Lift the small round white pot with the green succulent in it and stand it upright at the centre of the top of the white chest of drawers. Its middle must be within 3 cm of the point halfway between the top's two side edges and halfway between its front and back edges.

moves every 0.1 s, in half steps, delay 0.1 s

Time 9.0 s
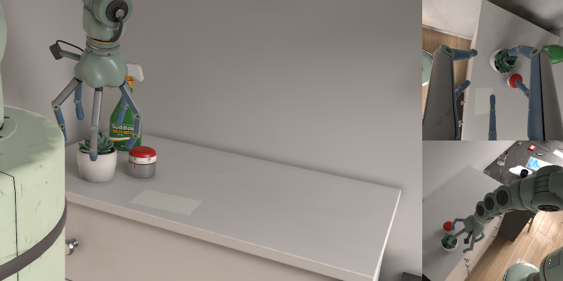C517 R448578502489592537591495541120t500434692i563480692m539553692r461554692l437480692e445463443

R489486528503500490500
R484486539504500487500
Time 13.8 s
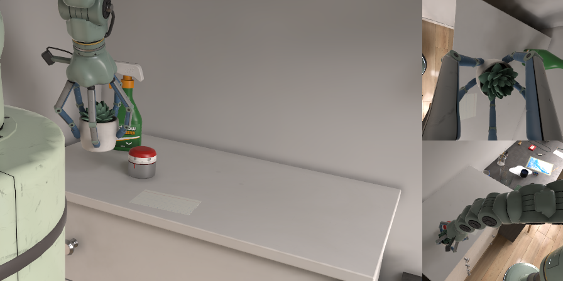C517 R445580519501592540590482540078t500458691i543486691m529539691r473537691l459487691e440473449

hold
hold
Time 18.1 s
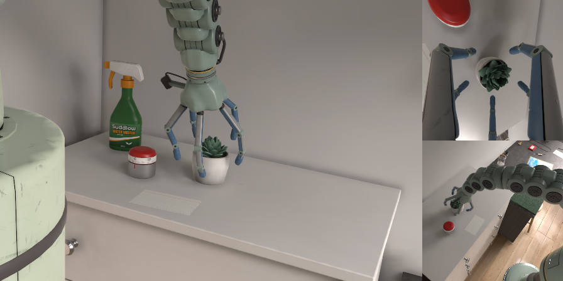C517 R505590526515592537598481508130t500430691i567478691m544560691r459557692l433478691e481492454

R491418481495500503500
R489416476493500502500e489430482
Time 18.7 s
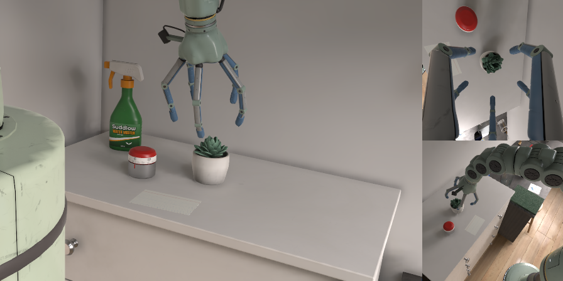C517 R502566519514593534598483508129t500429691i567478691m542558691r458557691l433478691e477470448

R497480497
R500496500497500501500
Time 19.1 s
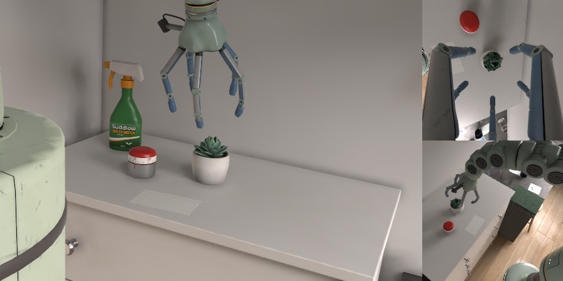C517 R502562518513594532598484509129t500429691i567478691m542558691r458557691l433478691e476467447

hold
hold
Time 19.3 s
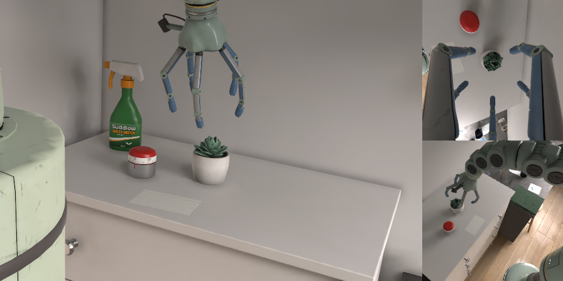C517 R502562518513594532598484509129t500429691i567478691m542558691r458557691l433478691e477467448

hold
hold
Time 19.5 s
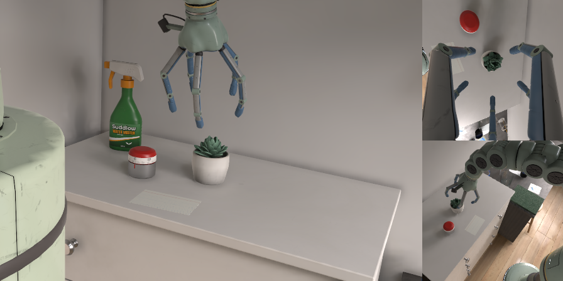C517 R502562518513594532598484509129t500429691i567478691m542558691r458557691l433478691e477467448

hold
hold
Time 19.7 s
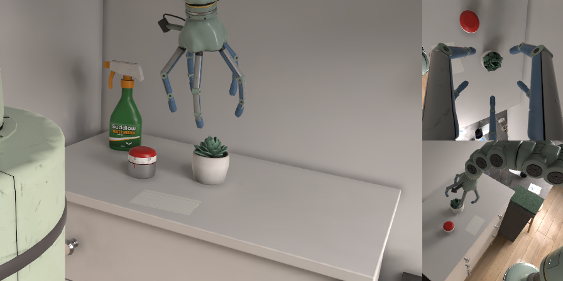C517 R502562518513594532598484509129t500429691i567478691m542558691r458557691l433478691e477467448

hold
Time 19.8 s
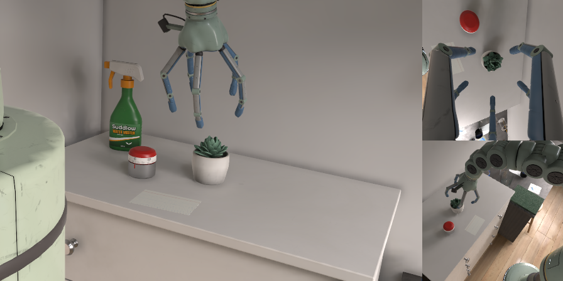C517 R502562518513594532598484509129t500429691i567478691m542558691r458557691l433478691e477467448

hold
hold
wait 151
done
